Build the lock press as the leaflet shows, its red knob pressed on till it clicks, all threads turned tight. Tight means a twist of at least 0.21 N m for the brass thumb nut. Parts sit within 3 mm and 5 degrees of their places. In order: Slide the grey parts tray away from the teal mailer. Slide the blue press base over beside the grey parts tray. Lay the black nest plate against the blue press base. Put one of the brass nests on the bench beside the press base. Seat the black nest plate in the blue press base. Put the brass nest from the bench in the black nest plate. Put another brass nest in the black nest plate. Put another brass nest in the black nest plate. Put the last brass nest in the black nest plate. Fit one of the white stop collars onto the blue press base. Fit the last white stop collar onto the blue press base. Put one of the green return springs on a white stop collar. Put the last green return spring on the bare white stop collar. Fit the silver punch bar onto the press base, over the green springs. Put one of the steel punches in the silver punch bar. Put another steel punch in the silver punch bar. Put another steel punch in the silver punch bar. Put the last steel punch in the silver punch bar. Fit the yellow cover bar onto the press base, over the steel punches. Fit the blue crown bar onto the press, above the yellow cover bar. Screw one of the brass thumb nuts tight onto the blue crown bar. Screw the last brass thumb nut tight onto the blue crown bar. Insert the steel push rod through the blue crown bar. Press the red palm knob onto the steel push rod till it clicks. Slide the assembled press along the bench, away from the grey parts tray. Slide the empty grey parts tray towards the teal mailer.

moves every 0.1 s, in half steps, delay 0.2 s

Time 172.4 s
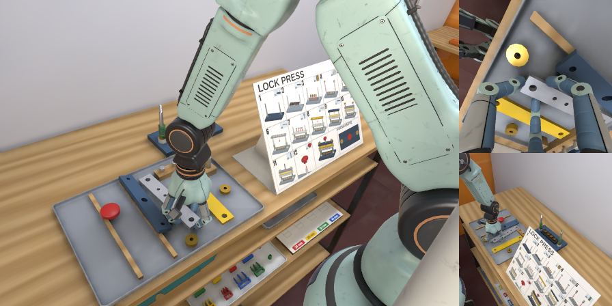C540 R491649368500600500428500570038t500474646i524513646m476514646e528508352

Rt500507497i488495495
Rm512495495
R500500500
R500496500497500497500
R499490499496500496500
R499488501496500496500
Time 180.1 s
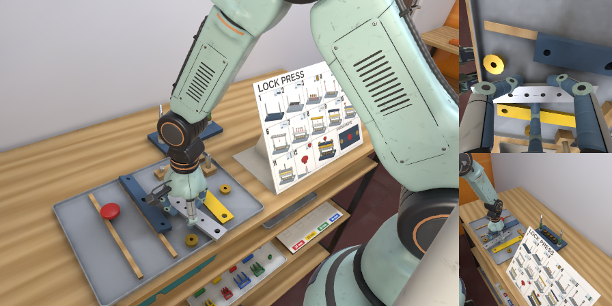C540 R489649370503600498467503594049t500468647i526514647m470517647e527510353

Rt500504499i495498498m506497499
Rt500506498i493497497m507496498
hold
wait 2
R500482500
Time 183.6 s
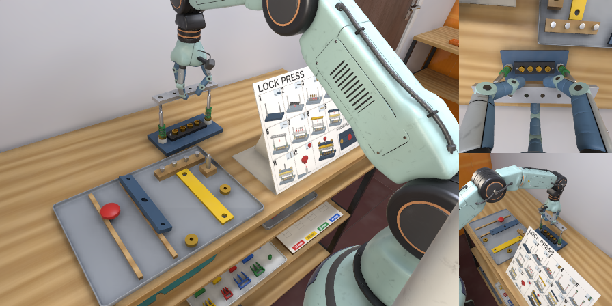C540 R483612451499600499402499481042t500472646i522511646m470517647e535530384

R500512497504500498500
R500518500
R501524501
R501528501
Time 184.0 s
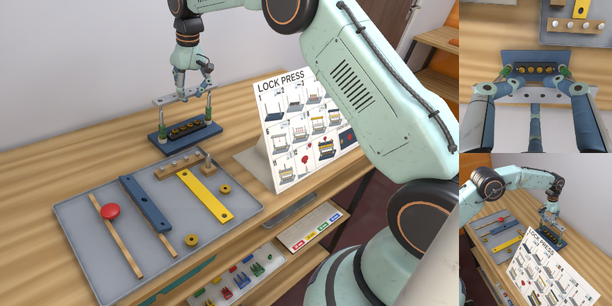C540 R483615450501600502402501481042t500472646i522511646m470517647e534529383

R500526500
R500522500
R500516500
hold
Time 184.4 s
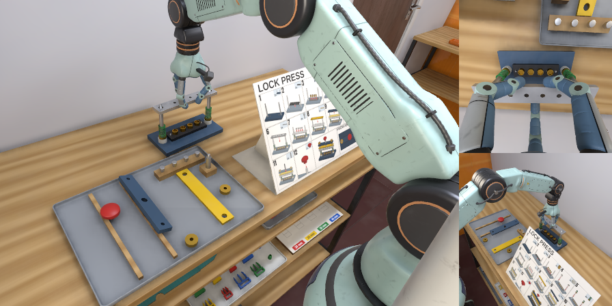C540 R483620451501600502402501481042t500472646i522511646m470517647e534531384

hold
hold
hold
hold
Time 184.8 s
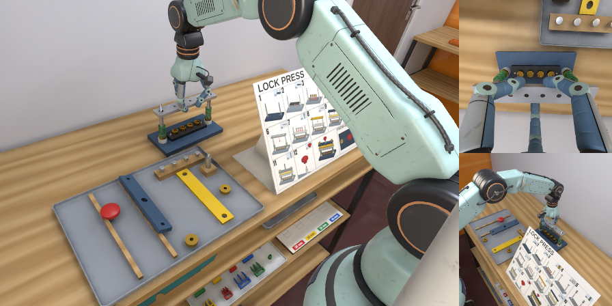C540 R483622451501600502402501481042t500472646i522511646m470517647e533532384

R500514500
R500530500
R501538499
R501538499
R500528500
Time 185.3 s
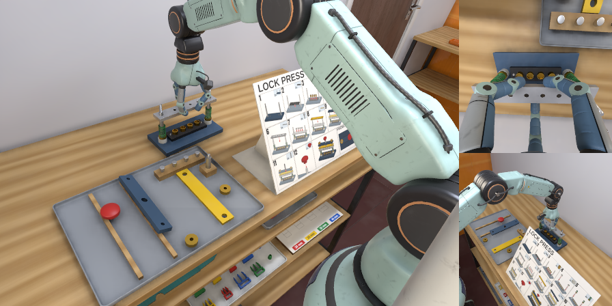C540 R483626451501600502402501481042t500472646i522511646m470517647e533533384

R500518500
R500508500
hold
hold
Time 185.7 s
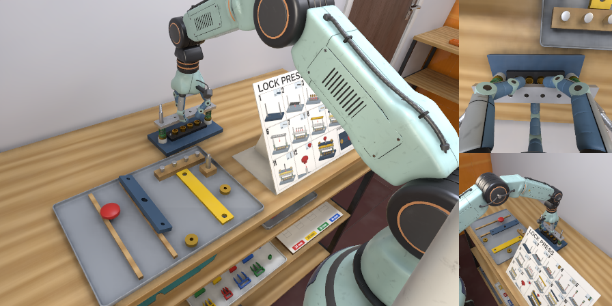C540 R483632451501600502402501481042t500472645i522510646m470517647e532536386

R500500500t500501500i496500499
Rt500499501i500502500m505498499
Rt500494501i506506501m501500500
Rt500491501i510508501m498502500
Rt500491501i510508501m497502500
Rt500495500
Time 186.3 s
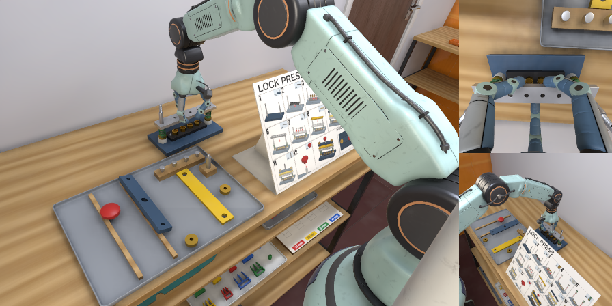C540 R483632451501600502402501481047t500469646i525513646m469517647e532536386

Ri503502500
hold
R500498500
R500484500
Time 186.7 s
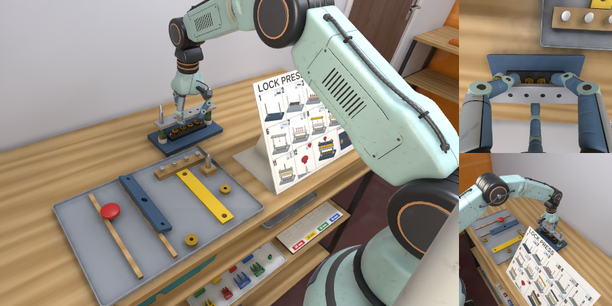C540 R483632451501600502402501481060t500462647i533519647m467519647e532536386

R500466497
R498450490
R493446478t500506500i495497500m506497500
R488454454t500512500i489494500m511494500
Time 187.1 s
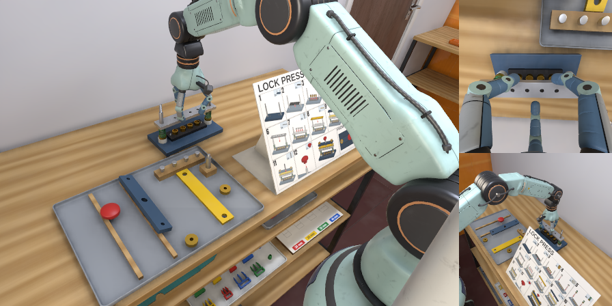C540 R483625450501600502402501481061t500462647i533519647m467519647e533532384

R481466432t500512500i489494500m511494500
R477482418t500512500i489494500m511494500
R474494409497500500500t500503499i496497498m504497498
R472500405t500505498i494496497m507496497
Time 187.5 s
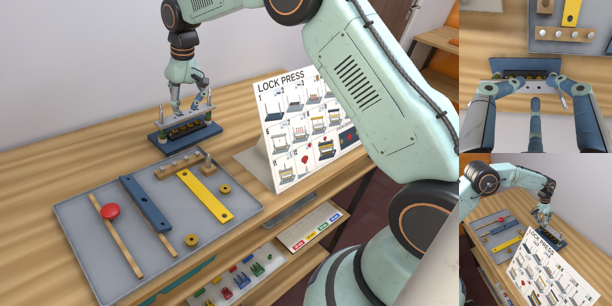C540 R479618437501600502402501481035t500475647i522513647m478513647e533521375

R474506406t500501499i498499499m502499499
R475516408497500500500t500505499i495497499m505497499
R477528415
R481544432
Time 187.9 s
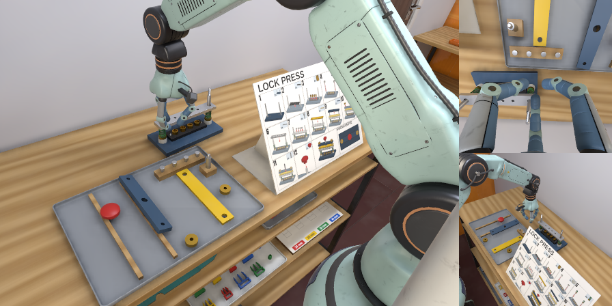C540 R473619416500600501402501481024t500479645i517510645m483510645e532514366

R486556450t500498501i502501501m499501501
R492552474t500501500i498499500m502499500
R497540489t500498501i501501501m499501501
R500522497t500502499i497499499m503498499
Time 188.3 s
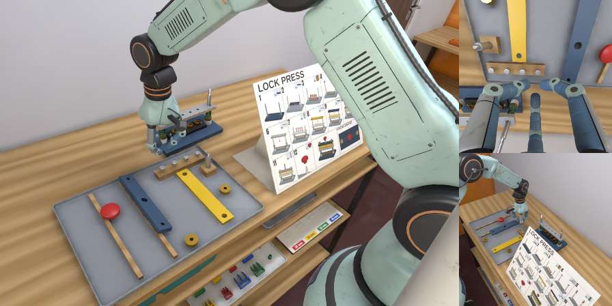C540 R470630405500600501402501481020t500481645i515509645m485509645e527516363

R500508500t500499502i503502502m497502502
Rt500499501
hold
hold
